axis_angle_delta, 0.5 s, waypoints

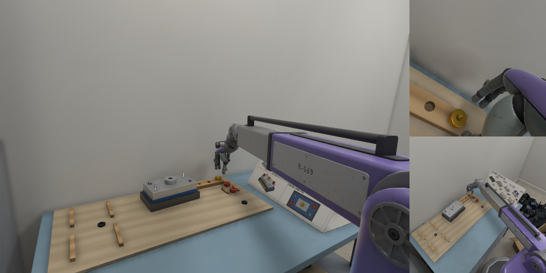R 888 -51 84, 0 0 -100, 99 13 0, 44, tips 15 18 122, 24 77 123, 6 77 123, -9 31 79, -19 32 71. Base. Camera -63 308 473, 94 -27 -23, -27 -96 4

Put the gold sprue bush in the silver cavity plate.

position: 0.2 0.8 -3.2; gripper: 3.1; thumb: 0.0 0.7 0.0; index: 0.0 -0.9 0.0; middle: 0.0 -0.8 0.0; ring: 0.0 0.0 0.0; little: 0.0 0.0 0.0
base: 0.0 0.0 0.0
